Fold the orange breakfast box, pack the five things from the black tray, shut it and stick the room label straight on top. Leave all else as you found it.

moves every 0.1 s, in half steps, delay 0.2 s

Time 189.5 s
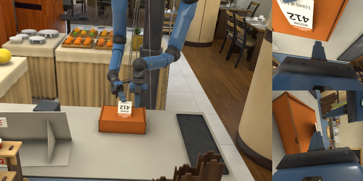C526 R495687586538529412501405469000e478627704 L508680563501597474600500504000e558623637

R504518501 L469528506
L493508502
hold
R500498500
hold
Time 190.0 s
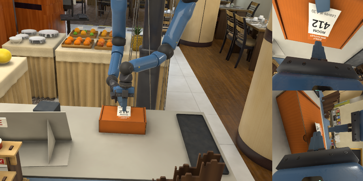C526 R495692586538529412501405469000e478627702 L497686564501597478600500504000e553620634

hold
hold
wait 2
R499500502 L497500500
hold
hold
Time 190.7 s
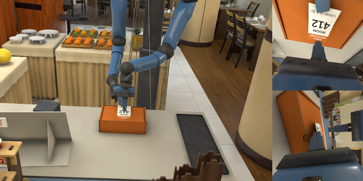C526 R495692586538529412501405469000e478627702 L497686564500597477600501504000e553620634

hold
R497494503 L500498500500502500500
R497490503 L498498499500504500500
R496498505499502502500
R496506505 L497500500500502500500
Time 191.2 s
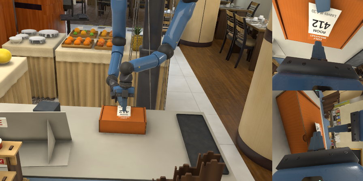C526 R495691586538529412501405469000e478627703 L497686564500597478600500503000e552620633

R497506503500502500500
R499502502
hold
hold
R499494502 L497498503
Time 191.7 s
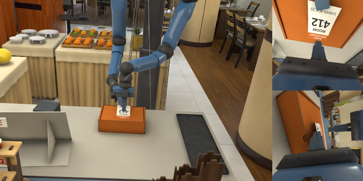C526 R494692587537529412501405469000e478627703 L496686564500597478600500502000e552619633

R497490503502502501500 L495498506
R496498505 L496500505500502500500
R498506506500502500500
R497506503
R499502502499502502500
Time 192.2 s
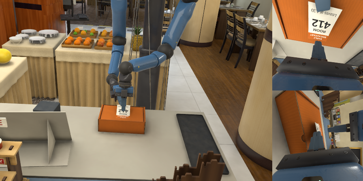C526 R494691587536530412501405468000e478627704 L496686564500597478600500501000e552619634

hold
hold
R497494503 L495498506
R496490505 L490498510498502499500
R496498505502502501500 L492498507
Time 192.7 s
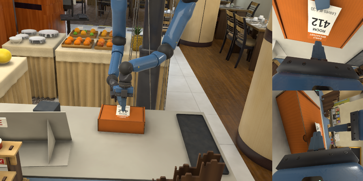C526 R494692588535529411501405469000e478627704 L496686565500597478600500501000e552620634

R496506505
R497506503500502500500
L500500500
hold
hold
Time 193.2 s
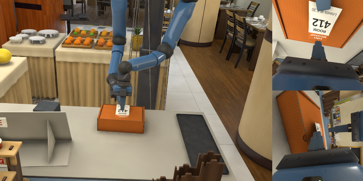C526 R493692589535529411500405469000e478627705 L494686566500597477600500500000e551619634

L498506499507528495500
L497512495510556490500
L496512492510564490500
L498514493510566490500
L499512494510566490500
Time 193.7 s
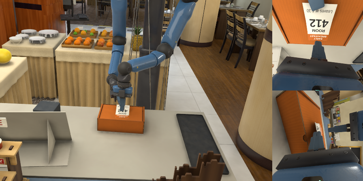C526 R493692589535529411500405469000e478627705 L494687565499598481598497479000e550618632

L499514494510562490500
L499524494506546492500
L498530496504528495500
L500524500503514497500
L500514500
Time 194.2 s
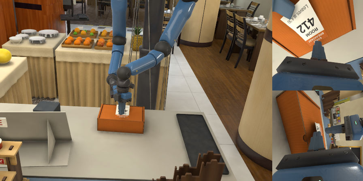C526 R493692589535529411500405469000e478627705 L493692563500600490571493430000e546613626

L500510500
R498498499500500500514 L500508500
R498500499500500500513 L500506500
hold
R500500500
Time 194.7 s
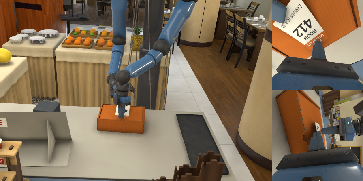C526 R493692589535529411500405469000e478627705 L493696563500600491566493425000e544611623

hold
hold
R497498503
R486488530
R478478552502500501487
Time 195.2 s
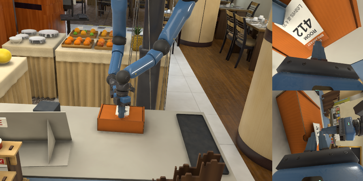C526 R493692589535529411500405469013e478627705 L493696563501600491566493425000e544611623

R494484533508494509500
R510492500516488518500
R515496484520486524500
R514498480520488524500
R508500452513494516500
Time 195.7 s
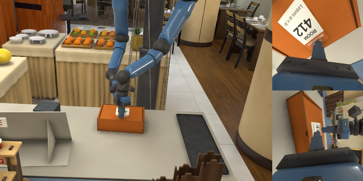C526 R492689596536538415508408463000e482624712 L493696563500600491566493425000e544611623

R505504421
R502518422
R500532443
R500530472
R499520494
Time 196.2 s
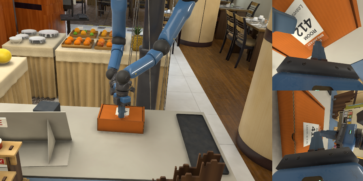C526 R494691580536550421521413455000e477629697 L493696563501600491566493425000e544611623

R497510513
R499504527
R498504537
R500504541
R500504541
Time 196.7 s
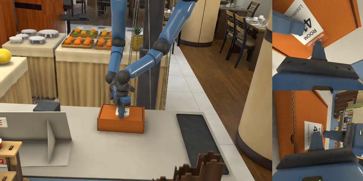C526 R494694581536550421521413455000e477628699 L493696563501600491566493425000e544611623

R500504541
R499508527 L502494501
R500512510 L501482508
L498484540
L499496574
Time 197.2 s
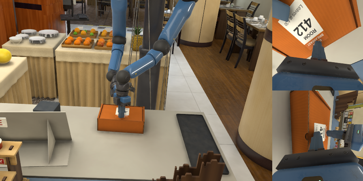C526 R494695589536549421521413456000e478627705 L493696563501600491566493425000e545611624

L501508565
L501514534
L498516512
L499514502
L499506486
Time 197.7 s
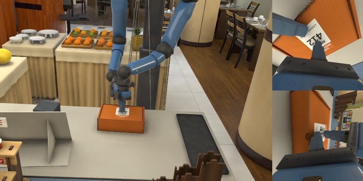C526 R494695589536548420521413456000e478627705 L494695576500600491566493425000e550619634

L500502472
L500502459
L501502452
L500502449
L501502454
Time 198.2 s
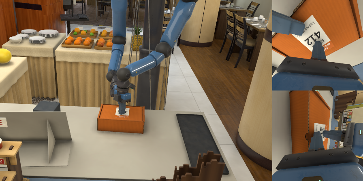C526 R494695589535548420521412456000e478627705 L493696572501600492566493425000e548616630

L500502472
hold
hold
L500502497
R501506506504498501540 L501498498499500502540
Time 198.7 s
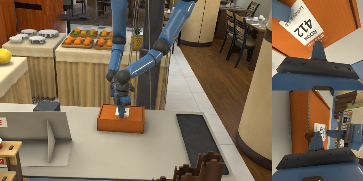C526 R494695589535548420521412456000e478627705 L493696564501600492566494425000e544611623

R498478506504498501540 L507470503499498502540
R494444508504500501540 L516440513497494500540
R478426511510500500540 L536440522492484504540
R461432520518500499540 L555458527488476506540
R450442527521500499540 L568470527486472504540
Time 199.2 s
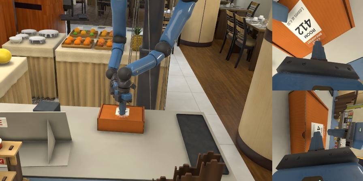C526 R492687590536551422521414454002e480625710 L496688564500599490569493428003e552618631

R449448525521500499527 L572472525486470504500
R465468515514500501500 L571474524488470506500
L569474525488470506500
R498500499 L569474525486468504500
R500500500500500500500 L567474526486470504500
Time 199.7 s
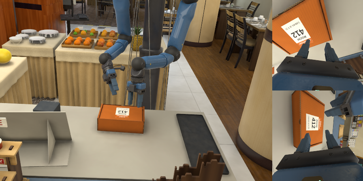C526 R482674596536563431521422441050e488624711 L513680571498598478585490448050e566627644

L545482518492482504500
hold
L503502500500498500500
hold
hold
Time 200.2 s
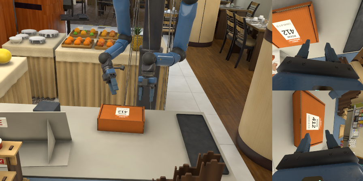C526 R482674596536563431521423440050e488624710 L526675576499595469594490466050e576630655

hold
hold
hold
hold
hold
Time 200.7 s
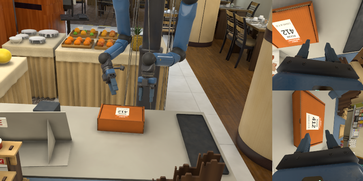C526 R481674596536563431521423440050e488624710 L526675575500595469594490467050e576630655

hold
hold
hold
hold
hold
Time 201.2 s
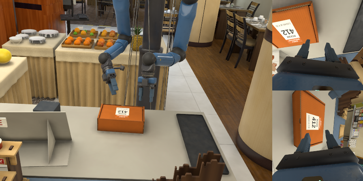C526 R481674596536563431521423440050e488624710 L526675575500595469594489467050e576630655

hold
hold
hold
hold
hold
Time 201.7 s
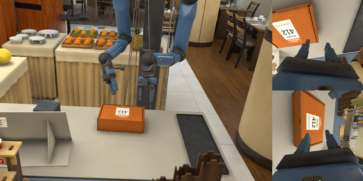C526 R481674596536563431521423440050e488624710 L526675575500595469594490467050e576630655

done
